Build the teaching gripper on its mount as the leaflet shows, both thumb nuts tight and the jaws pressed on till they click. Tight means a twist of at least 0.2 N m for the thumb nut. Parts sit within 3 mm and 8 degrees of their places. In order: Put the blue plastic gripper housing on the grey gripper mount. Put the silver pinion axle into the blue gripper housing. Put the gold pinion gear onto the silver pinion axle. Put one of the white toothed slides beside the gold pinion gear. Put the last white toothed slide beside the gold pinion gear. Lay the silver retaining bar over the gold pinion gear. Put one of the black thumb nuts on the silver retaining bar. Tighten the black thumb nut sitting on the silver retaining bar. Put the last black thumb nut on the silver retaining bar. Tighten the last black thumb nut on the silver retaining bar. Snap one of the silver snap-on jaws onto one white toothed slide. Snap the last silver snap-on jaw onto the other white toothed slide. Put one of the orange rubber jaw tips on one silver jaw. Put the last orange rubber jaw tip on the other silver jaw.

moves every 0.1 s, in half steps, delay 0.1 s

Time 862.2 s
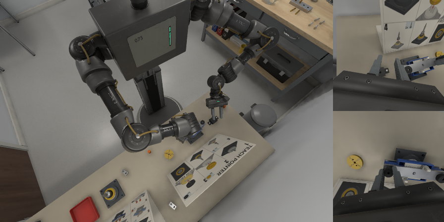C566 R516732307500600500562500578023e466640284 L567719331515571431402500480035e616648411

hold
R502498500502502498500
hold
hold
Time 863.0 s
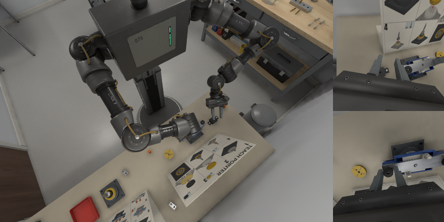C566 R516732307500600500578500562033e465641284 L567719331515571431402500480035e616648411

R498500500500492500500
R498500500500454500500
R500500500500410500500
R500500500500384500500e514470499
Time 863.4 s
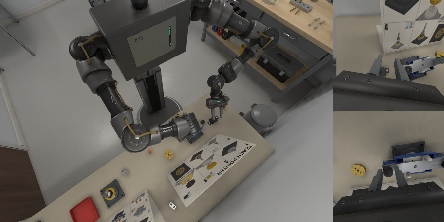C566 R516732307500600500571500571033e465641284 L567719331515571431402500480035e616648411

R500500500500382500500
R500500500498380500500
R498500502498380500500
R498498500500378500500e516468503
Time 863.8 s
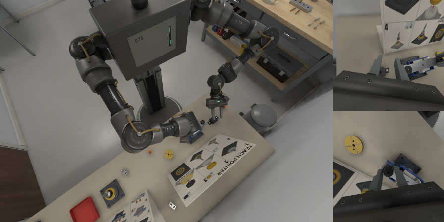C566 R516732307501600500497500600033e468635283 L567719331514571431402500480035e616648411

R500498500500380500500
R500498500500382500500
R500500500500380500500e519468507
R500500500500380500500
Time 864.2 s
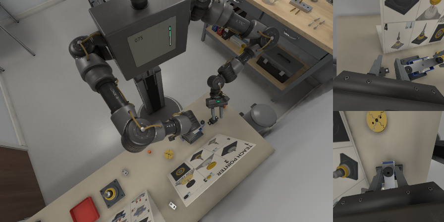C566 R516732307500600500424500565033e470629284 L567719331515571431402500480035e616648411

R500500500500380500500
R500500500498378500500e506484504
R500498500500380500500e500496500
R498500500500382500500
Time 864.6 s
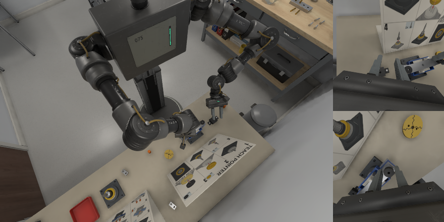C566 R516732307500600500401500487033e474624286 L567719331514571431402500480035e616648411

R498500500500382500500e498500498
R500500500500378498500e498498498
R500500500500378500500e500502500
R502498500498378500500e502500502
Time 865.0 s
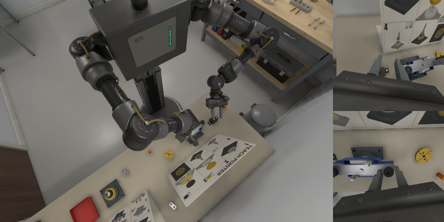C566 R516732307500600500443500418033e474623285 L567719331514571431402500480035e616648411

R500500500498380500500e502500502
R500500500500382500500e496502498
R500500500500380500500e500500500
R500500500500380500500e500500500
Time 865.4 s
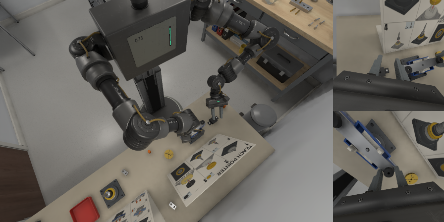C566 R516732307500600500523500403033e474623286 L567719331514571431402500480035e616648411

R498500500500380500500e498500498
R500498500500380500500e498498498
R500500500500380500500e500502500
R500500500500380500500
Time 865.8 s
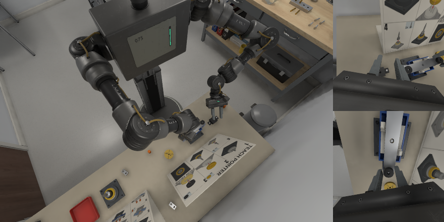C566 R516732307500600500582500443033e474623285 L567719331514571431402500480035e616648411

R500500500500388500500
R500500500500428500500
R500500502500470500500
hold
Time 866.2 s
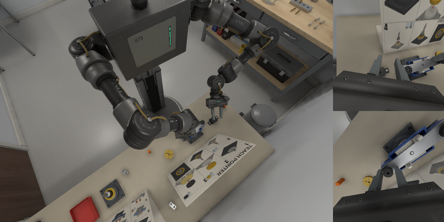C566 R516732307500600500598500522033e476620287 L567719331515571431402500480035e616648411

R498498498500500500467
hold
hold
hold
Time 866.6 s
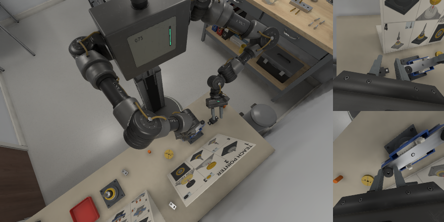C566 R516732307500600500597500524025e476620287 L567719331514571431402500480035e616648411

R500500500500508500500
R500500500500546500500
R500500500500590500500
R500500500500614500500
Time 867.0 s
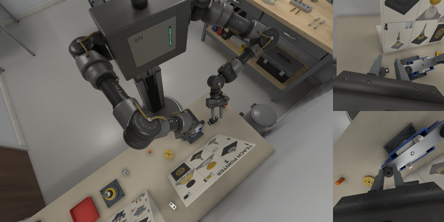C566 R516732307500600500599500513025e475621286 L567719331514571431402500480035e616648411

R500500500500620500500
R500500500500620500500
R500500500500620500500
R500500500502620500500
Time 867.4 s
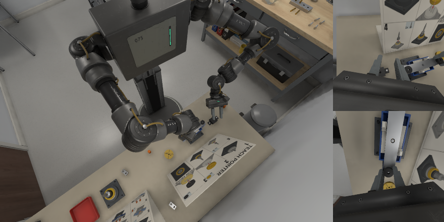C566 R516732307500600500578500437025e471628284 L567719331514571431402500480035e616648411

R500500502502620498500
R500500502502620498500
R500500502500622500500
R500500502500620500500e490524501
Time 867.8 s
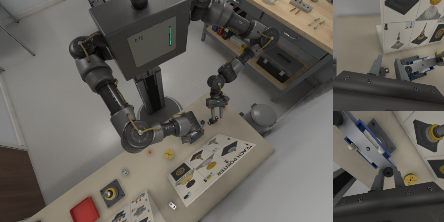C566 R516732307501600500506500400025e468634283 L567719331514571431402500480035e616648411

R500500502502620500500e494508498
R500500502502622500500e500502500
R500500502502620500500e500500500
R500500502502618500500e498504500
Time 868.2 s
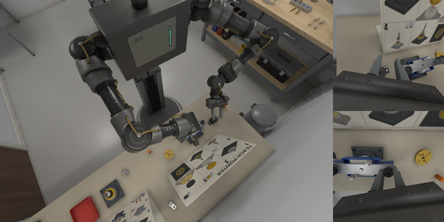C566 R516732307500600500429500430025e467637284 L567719331514571431402500480035e616648411

R500500502502620498500e498500498
R500500502500620498500e496504498
R500500502500620500500e500500500
R500500502502620500500e498504500
